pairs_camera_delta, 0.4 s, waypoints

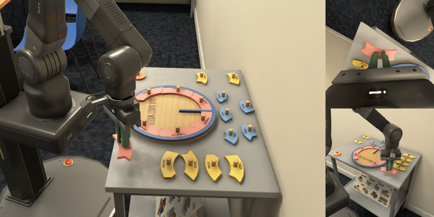R -105 85 915, -2 81 58, -59 -48 65, 12. Camera 681, 2 -81 -59

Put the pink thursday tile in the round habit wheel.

position x=+4 y=-32 z=+44 rotation rx=+1.1 ry=-32.7 rz=-23.8 grip=-4
